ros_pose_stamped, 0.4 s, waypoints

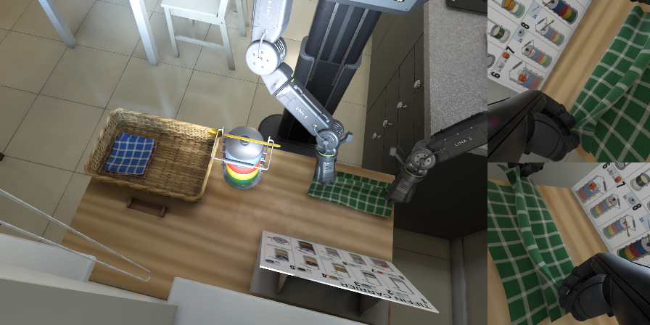R 352 48 53, -22 -10 -97, 89 39 -24, 0, tips 13 38 102, 19 46 104, 4 46 103, -8 36 47, -18 35 43. L 373 277 63, -17 17 -97, -94 28 21, 0, tips 13 -35 102, 19 -46 105, 5 -46 103, -8 -36 47, -18 -35 43. Base. Camera 839 -158 1069, -42 -6 -91, -22 97 4
right_pose: {position: {x: 0.3520, y: 0.0480, z: 0.0527}, orientation: {x: -0.541, y: -0.833, z: 0.102, w: 0.065}}
right_gripper: {position: 0.0000}
right_thumb: {thumb_x: 0.0133, thumb_y: 0.0377, thumb_z: 0.1019}
right_index: {index_x: 0.0191, index_y: 0.0456, index_z: 0.1041}
right_middle: {middle_x: 0.0045, middle_y: 0.0459, middle_z: 0.1034}
right_ring: {ring_x: -0.0081, ring_y: 0.0358, ring_z: 0.0471}
right_little: {little_x: -0.0183, little_y: 0.0353, little_z: 0.0426}
left_pose: {position: {x: 0.3726, y: 0.2771, z: 0.0631}, orientation: {x: 0.586, y: -0.801, z: -0.120, w: 0.015}}
left_gripper: {position: 0.0000}
left_thumb: {thumb_x: 0.0131, thumb_y: -0.0346, thumb_z: 0.1024}
left_index: {index_x: 0.0195, index_y: -0.0461, index_z: 0.1047}
left_middle: {middle_x: 0.0045, middle_y: -0.0459, middle_z: 0.1035}
left_ring: {ring_x: -0.0082, ring_y: -0.0361, ring_z: 0.0470}
left_little: {little_x: -0.0182, little_y: -0.0347, little_z: 0.0432}
base: {forward: 0.0000, left: 0.0000, turn_left: 0.000}

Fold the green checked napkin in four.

right_pose: {position: {x: 0.3511, y: 0.0479, z: 0.0451}, orientation: {x: -0.541, y: -0.833, z: 0.102, w: 0.065}}
right_thumb: {thumb_x: 0.0141, thumb_y: 0.0401, thumb_z: 0.1010}
right_index: {index_x: 0.0194, index_y: 0.0439, index_z: 0.1040}
right_middle: {middle_x: 0.0045, middle_y: 0.0446, middle_z: 0.1028}
right_ring: {ring_x: -0.0082, ring_y: 0.0351, ring_z: 0.0478}
right_little: {little_x: -0.0181, little_y: 0.0354, little_z: 0.0425}
left_pose: {position: {x: 0.3722, y: 0.2777, z: 0.0550}, orientation: {x: 0.586, y: -0.801, z: -0.120, w: 0.015}}
left_thumb: {thumb_x: 0.0134, thumb_y: -0.0383, thumb_z: 0.1010}
left_index: {index_x: 0.0188, index_y: -0.0437, index_z: 0.1037}
left_middle: {middle_x: 0.0049, middle_y: -0.0446, middle_z: 0.1031}
left_ring: {ring_x: -0.0082, ring_y: -0.0355, ring_z: 0.0474}
left_little: {little_x: -0.0180, little_y: -0.0349, little_z: 0.0435}
